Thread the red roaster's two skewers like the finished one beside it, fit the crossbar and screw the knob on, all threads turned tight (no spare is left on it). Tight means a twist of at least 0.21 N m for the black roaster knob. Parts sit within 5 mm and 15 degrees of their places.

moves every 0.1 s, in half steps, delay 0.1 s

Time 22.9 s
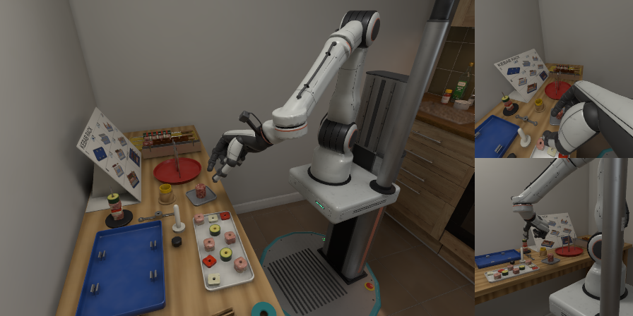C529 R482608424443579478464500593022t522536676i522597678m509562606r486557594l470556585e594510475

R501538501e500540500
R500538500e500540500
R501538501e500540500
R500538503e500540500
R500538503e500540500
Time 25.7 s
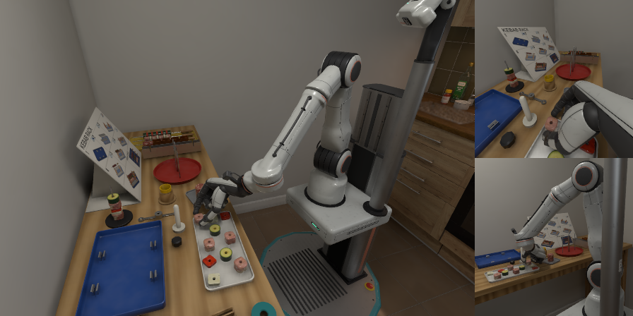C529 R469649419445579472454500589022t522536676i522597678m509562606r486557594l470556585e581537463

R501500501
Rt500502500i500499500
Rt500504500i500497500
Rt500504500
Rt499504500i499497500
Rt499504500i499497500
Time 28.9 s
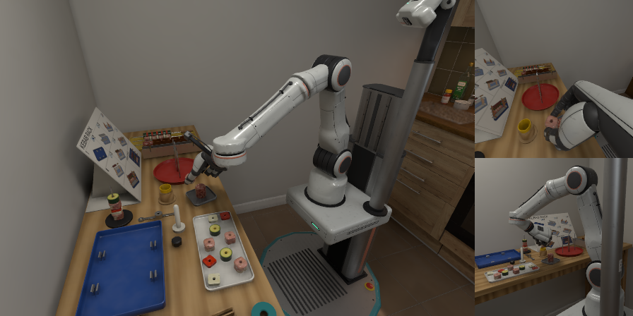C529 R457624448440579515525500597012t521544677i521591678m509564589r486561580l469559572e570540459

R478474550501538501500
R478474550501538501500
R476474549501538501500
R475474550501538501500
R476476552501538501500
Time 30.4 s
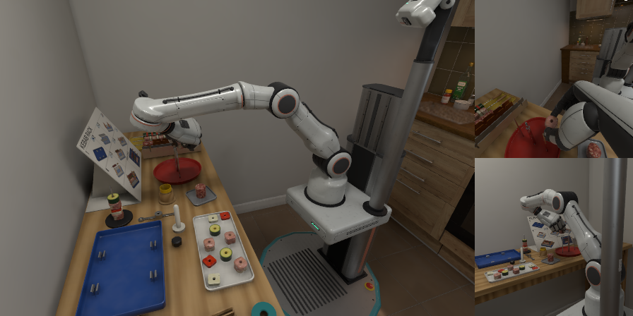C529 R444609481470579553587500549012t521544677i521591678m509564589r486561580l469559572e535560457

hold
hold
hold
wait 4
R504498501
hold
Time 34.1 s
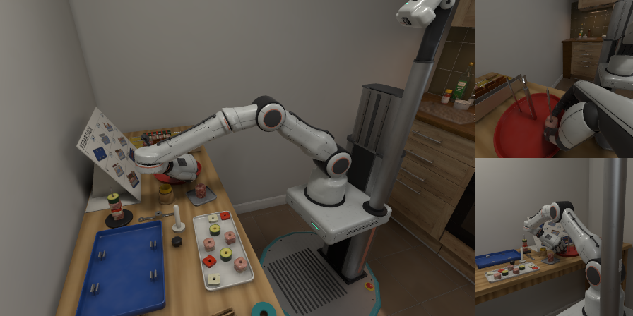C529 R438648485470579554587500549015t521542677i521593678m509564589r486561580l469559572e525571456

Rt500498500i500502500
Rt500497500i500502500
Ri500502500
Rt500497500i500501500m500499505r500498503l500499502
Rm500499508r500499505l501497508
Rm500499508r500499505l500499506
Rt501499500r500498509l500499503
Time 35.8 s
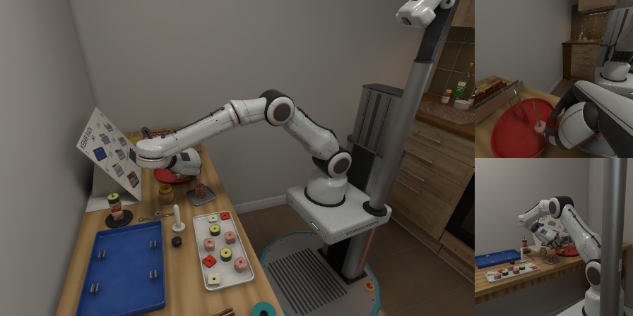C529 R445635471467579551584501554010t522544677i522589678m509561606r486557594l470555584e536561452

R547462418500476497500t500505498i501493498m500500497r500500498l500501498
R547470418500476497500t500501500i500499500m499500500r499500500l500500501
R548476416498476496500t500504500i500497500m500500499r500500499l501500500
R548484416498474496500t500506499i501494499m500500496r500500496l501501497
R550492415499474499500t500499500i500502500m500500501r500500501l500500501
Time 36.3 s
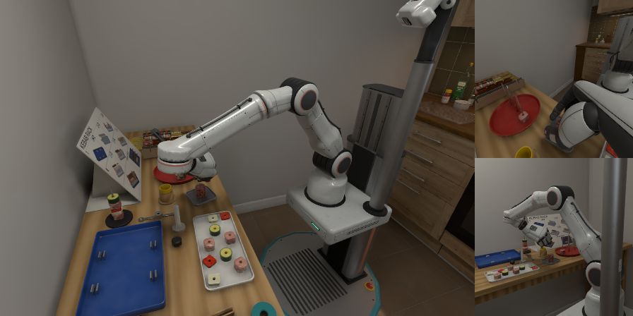C529 R457626447457580542569499572002t522549676i522583677m509561604r486557593l470555584e551552446

R551502413499474499500
R550508415498476496500l500500502
R548512416498476496500
R548514413498474496500l501500500
R548514413498474496500
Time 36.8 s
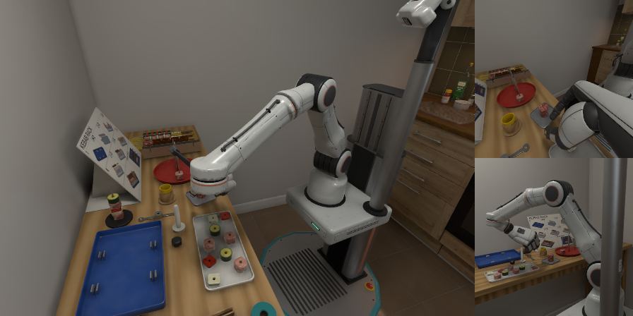C529 R469628425451581532551498586005t522547676i522586678m509562606r486557594l470556584e559549442

R548512416498474496500
R548512416497474497500
R548512416497474497500
R548514413498472496500
R548514413498472496500
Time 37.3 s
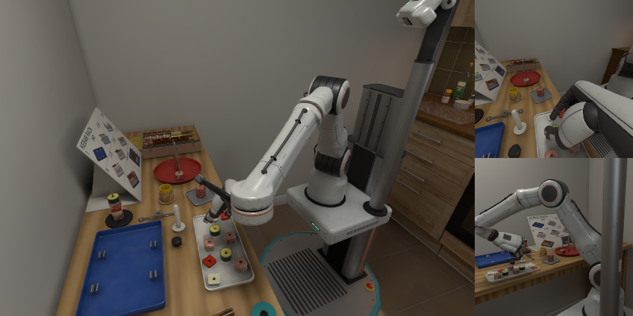C529 R482632400447583519528497596005t522547676i522586678m509562606r486557594l470556585e566550435

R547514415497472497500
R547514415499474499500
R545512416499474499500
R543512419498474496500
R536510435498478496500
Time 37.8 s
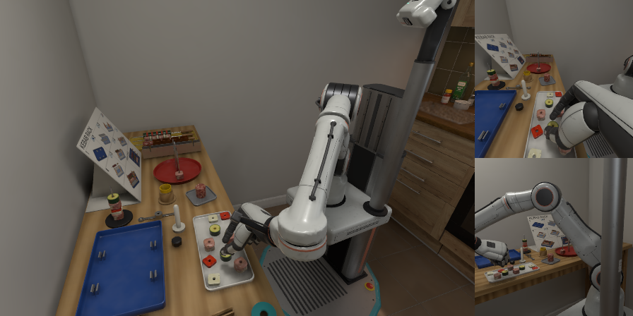C529 R496637372446584504501496600005t522547676i522586678m509562606r486557594l470556585e573554425

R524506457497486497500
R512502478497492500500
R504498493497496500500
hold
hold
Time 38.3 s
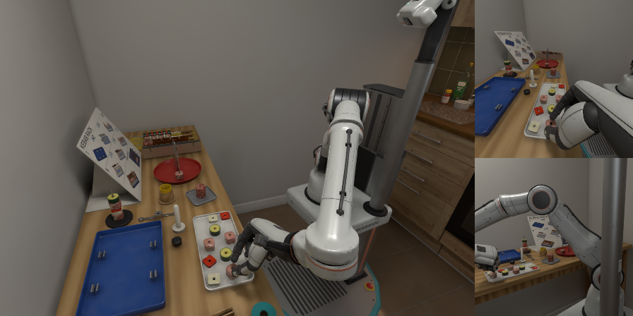C529 R500638362446584498491496600005t522547676i522586678m509562606r486557594l470556585e575555423

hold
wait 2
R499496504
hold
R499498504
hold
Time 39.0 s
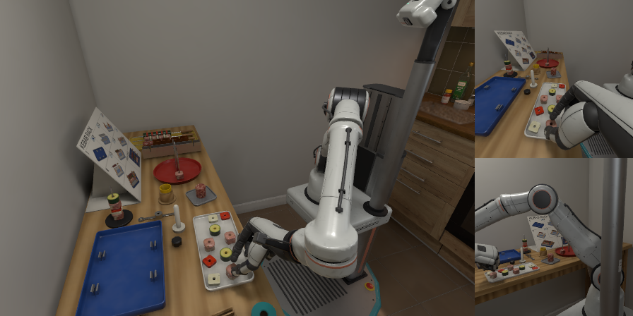C529 R500638363447585498491497600005t522547676i522586678m509562606r486557594l470556585e575554423

hold
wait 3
R493504502
R480510501500498500500
R463520501500496500500
R449528502500496500500
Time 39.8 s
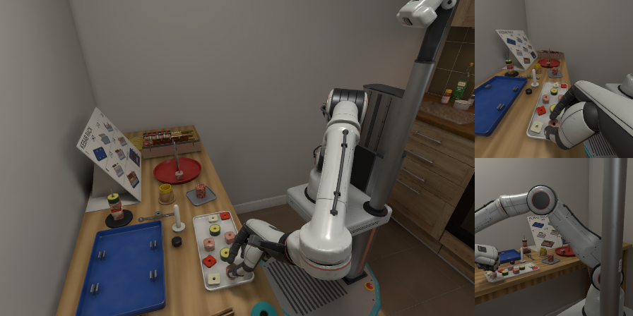C529 R495641363447585497490497599005t522547676i522586678m509562606r486557594l470556585e573556422

R446536502500496500500
R453536500500496500500
R473528502
R493516502
hold
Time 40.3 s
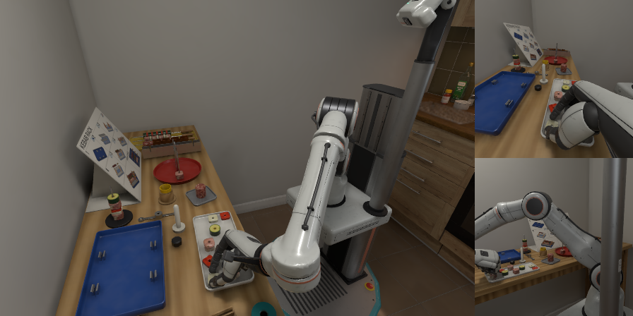C529 R486649362447585497488496599005t522547676i522586678m509562606r486557594l470556585e568560419

R503502503
Rt499503499i500497499m500500498r500500498l500500499
Rt499506498i500494498m500499495r500500496l500500496
Rt500508498i501492498r500500496l501500496
Ri501495499m500500495r500500496l501501496
Rt499505499m500500495r500500496l501501496
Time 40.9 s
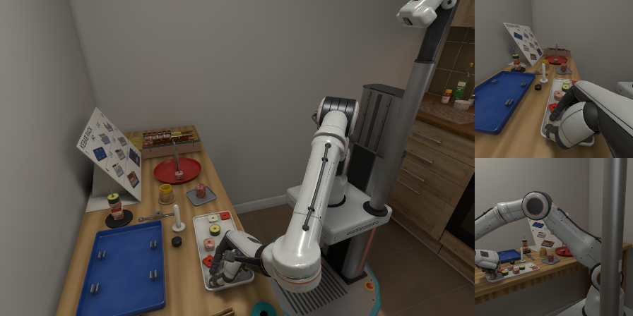C529 R486649362447585496488497599000t523551675i523582677m509561601r486557590l470556581e568560419

Rr500500496
Rm500500496r500501496l500501497
Rm500500496r500501496l500501497
hold
R500496503m500500496r499501496l500501497
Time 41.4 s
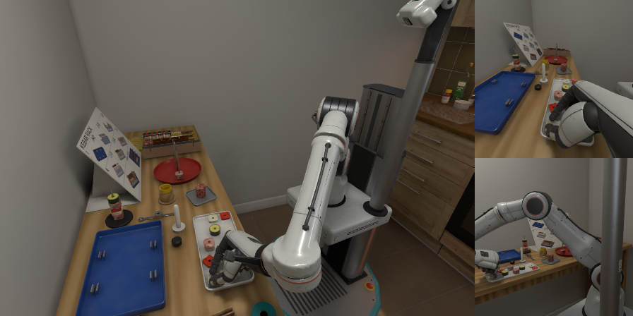C529 R486649362447585496488497599000t523551675i523582677m509562595r486557584l470558576e568560419

R500488503
R501470501t499503499i500497499m500501497r500502498l500501498
R502454507t500499500i499500500m500502498r500502499
R493450531499498499500i500501500m500501500r500502501l501500501
R482454560499496499500i500501500m500500503r499501502l501499502
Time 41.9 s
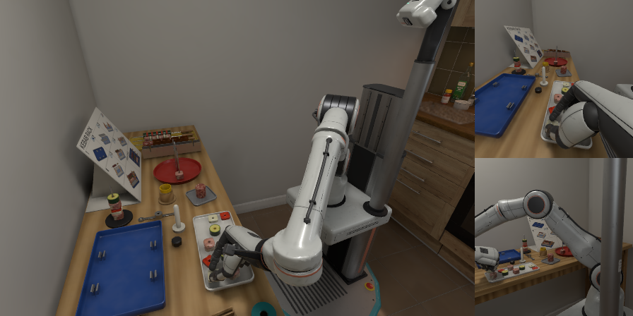C529 R486642363447585496487497599000t522551675i523582677m509563590r486560580l469559573e569556423

R476462581499496501500t500501500i500499500r500500503l501499503
R475470594500496500500t500502500i500498500r500500501
R472474600500496500500t499500501i499500501m499499513r500497511l501497510
R472474600500498500500t499500501i500499501
R474474599500498500500t499501501i500498501
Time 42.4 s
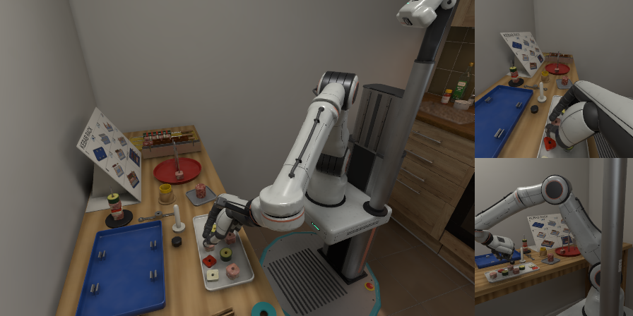C529 R479634384448585493483498598000t522552675i523582677m509562596r486559586l470557578e572546439

R471474601500496500500t500503501i500496501
R472476594t500503500i500495500
R485486557t500504500i501494500
R496494519t500505500i501494500
hold
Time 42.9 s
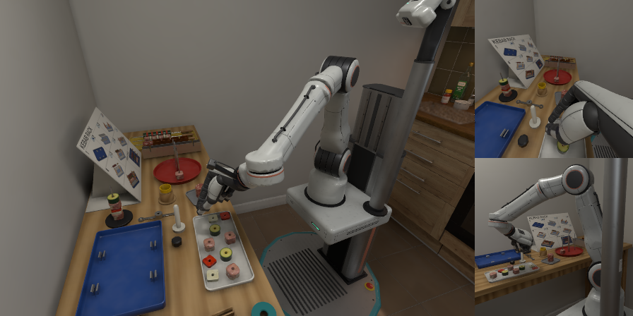C529 R472629407448585490480499598000t521555676i523577679m508562606r486557593l470555585e578539455

R501500501500500500500t500500499
Rt500503499i500496499m500500499r500500499l500501499
R500498503t500505499i500496499m500500498r500500498l500501498
Ri500496499m500500496r500501496l501501497
Rm500500495l501501496
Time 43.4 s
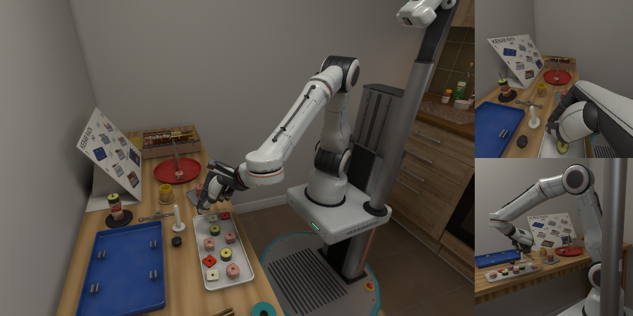C529 R472629407448585490480499598000t521556677i523574679m508562605r486557592l470556584e578539455

Rt500503499i500497499l500500498
Rm500500499
Rm500500501r500500501l500500501
Rt501504499i501496499r499500500l501500500
Rm500500499r500500499l501500499
Rt500504499m500500498r500501498
Rt500502499i500497499
R503498503i500498499m501500500r500500501
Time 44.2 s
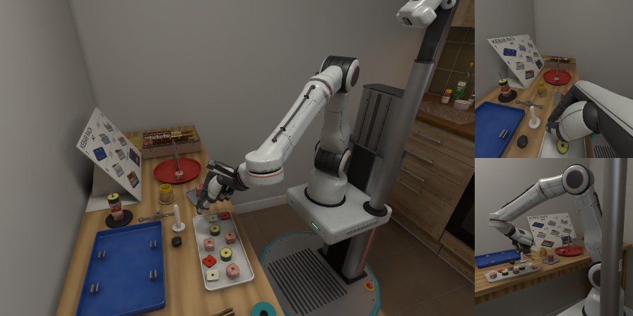C529 R472629407448585490480499598000t521557677i524574679m509562600r486558589l470556580e578539455

R512502511500498500500t500500499i500501500m500500502l500500501
R523508522500496500500t500495499i499509500m500500504r500500503l500500502
R542518540500494500500t500492499i498515501m500500505r500500503l501499503
R560526556501492501500t500492500i498516501m500500504r500500503l500500502
R570528566501490501500i499508500r500500502l500500502
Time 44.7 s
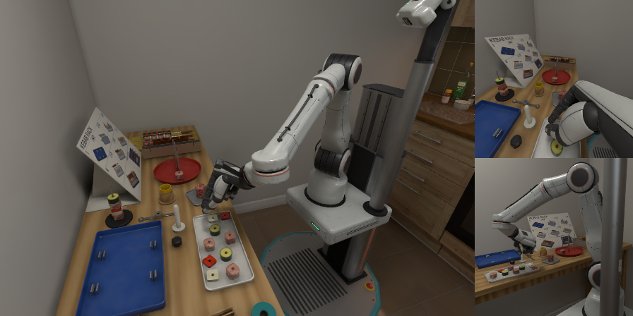C529 R477631411449585489477499597000t521551676i523579678m509562603r486558591l470556582e582537460

R569528561501490501500r500499502l500500502
R551522548501494499500
R534514531501498499500
R516506515501500499500
R506502505t500501500
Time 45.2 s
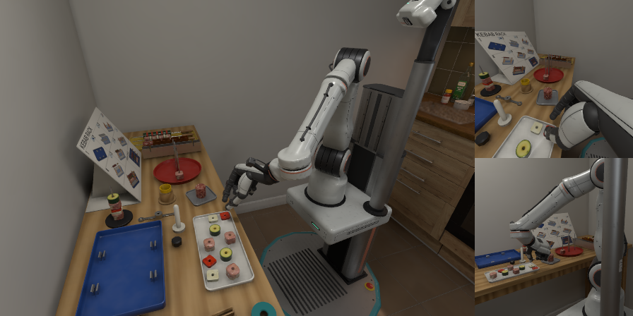C529 R493638425448584486470497595007t521546676i522587678m509562605r486557594l469556585e594535475

hold
hold
hold
R499498501
hold
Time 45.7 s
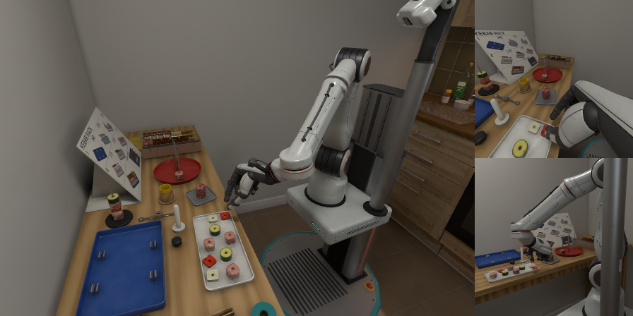C529 R494638426448585486470497595006t521547676i522587678m509562605r486557594l469556585e594535475

hold
R500500500
hold
hold
R499498501
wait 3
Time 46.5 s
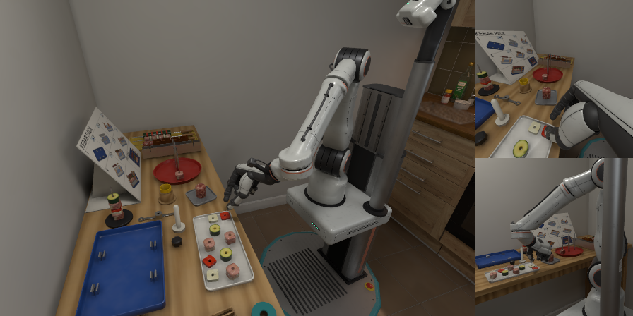C529 R493638425448585486470497595006t521547676i522587678m509562605r486557594l469556585e594535475

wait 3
R501500501
hold
R501500501
hold
hold
R493504499
R481512496500502500500
R464522491500506500500
R453532486500506500500
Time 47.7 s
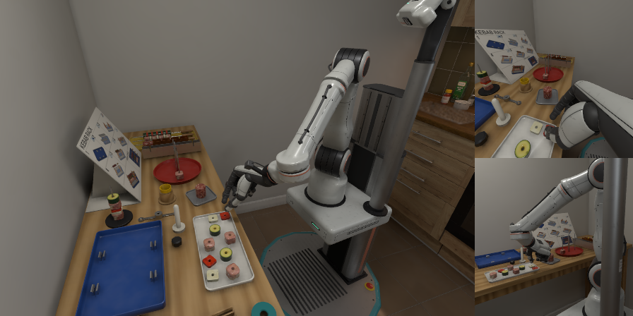C529 R491640425448585487471497596006t521547676i522587678m509562605r486557594l469556585e592535472

R449538485500506500500
R457536487500506500500
R476528494
R493516499
R500506503
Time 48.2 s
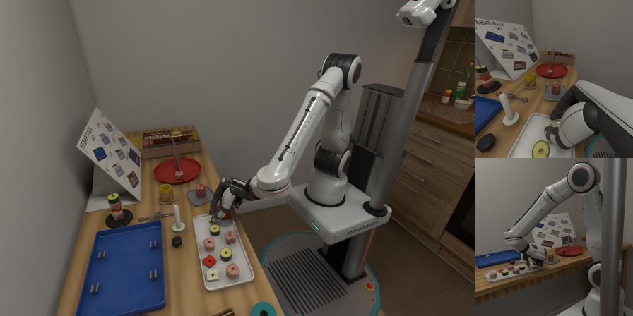C529 R480649421448585490476497597005t521547676i522585678m509562605r486557594l469556585e581537460

hold
hold
Rt500502500i500500501
Rt500504500i500497500
Ri500496500
Rt500505500i500494500
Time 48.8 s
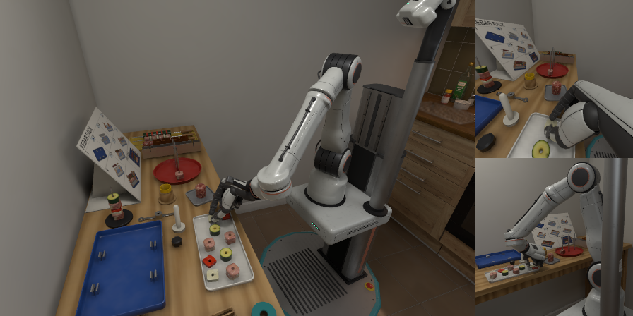C529 R480649421448585490476497597004t522548677i523584678m509562605r486557594l469556585e580537459

Rt500506500
Rt500507500i501494500
R501506501t499508499i500499499
Rt499508499
Rt498502499i500495499
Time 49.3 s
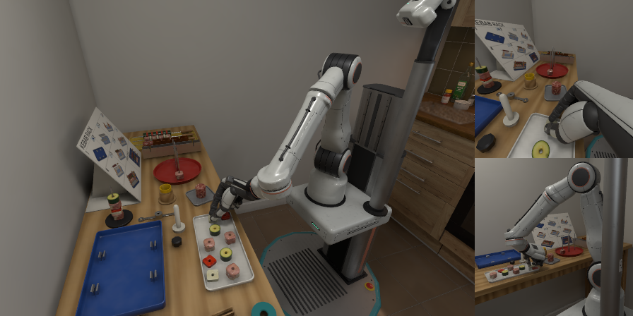C529 R480649421448585489476497597000t523554677i522582679m509562605r486557594l469556585e581537460

Rt498505498i501490498m500500499r500500499l501500499
Rt499509497i502486497m500500496r500500496l501500496
Rt499512496i502485495m500500495
Rm500500495r500500496l501501496
Rm500500495r500500496l501501496
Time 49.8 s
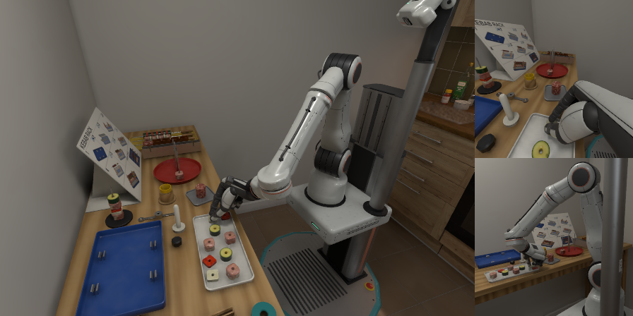C529 R480649422448585490476497597000t523553677i523580679m509562600r486557590l470556581e581537460

Rm500500496r500500496
Rm500500496r500501496l500501497
Rm500500496r500501496l500501497
hold
R501500501m500500496r499501496l500501497
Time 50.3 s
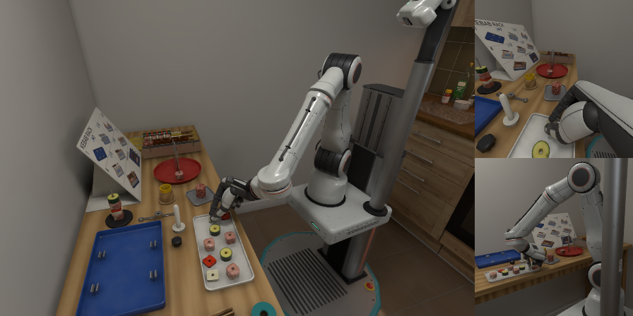C529 R480649422448585490476497597000t523553677i523580679m509562594r487557583l470558575e581537460

R501492501
R500472503m500501497r499502498l500501498
R497452506t500509497i502490497m500502498r500502499
R487444529t500507498i501492498m500501500r500502500
R475446556499498499500t501507498m500500502r500501502l501499502
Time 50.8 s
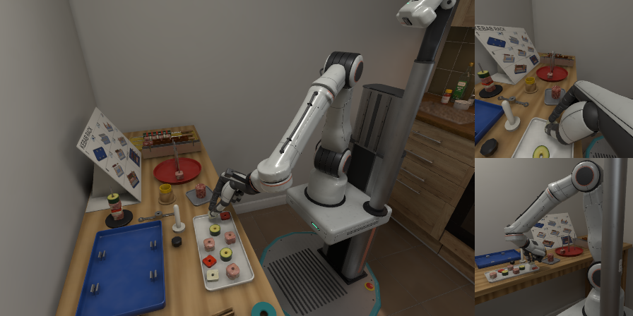C529 R479640424448585490476497597000t521552677i523579679m509564590r486560580l469559573e584536464

R463452578m500499503
R459456588499498501500m500499503r500500502l501499502
R458458589499496501500t501509498i501491497
R458460589t501510497m500500499r500500499
R459458591501498501500t502511497i502489496m500501497r499501498l500501498
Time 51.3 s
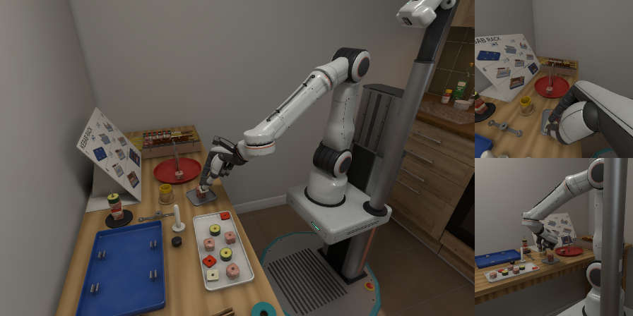C529 R469629444449585486472499596000t521552677i523579679m509563594r486560583l470558575e592535474

R459458591501498501500t502512496i502488496r499501497
R456458591499498501500t502513496m500501497l500501498
R456460588499498501500r500501498
R458460589501498501500i502487496
R458458589501498501500
